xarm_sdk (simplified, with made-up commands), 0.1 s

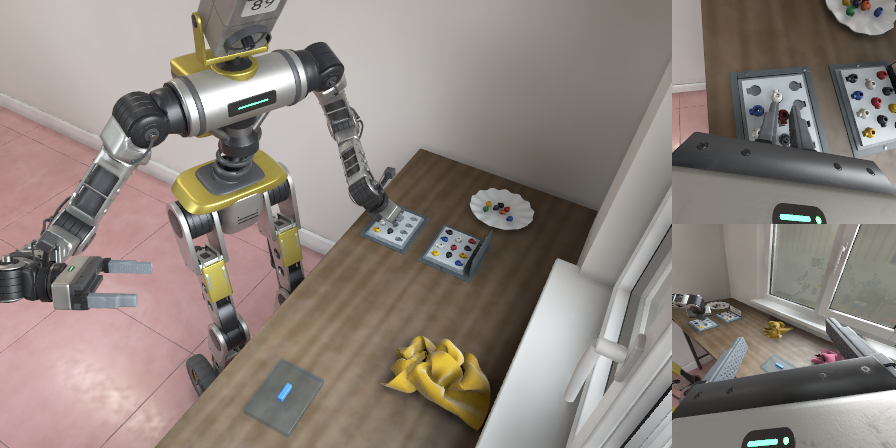R 355 -376 1095, 54 84 -7, 80 -48 36, 110. L 224 376 787, -2 68 -73, 100 3 0, 16. Base. Camera 1053 -510 1821, -58 47 -67, 60 80 4
right.set_servo_cartesian([355.0, -376.2, 1094.7, 101.1, -68.8, 137.1])
right.set_gripper_position(850)
left.set_servo_cartesian([224.0, 376.4, 786.9, -179.9, -42.7, 91.9])
left.set_gripper_position(123)
base.move(0.0, 0.0, 0.0)

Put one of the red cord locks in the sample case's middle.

right.set_servo_cartesian([355.0, -376.0, 1094.5, 101.1, -68.8, 137.1])
left.set_servo_cartesian([223.8, 377.3, 776.9, -179.9, -42.7, 92.4])
left.set_gripper_position(85)
base.move(-0.3, 0.1, 0.0)
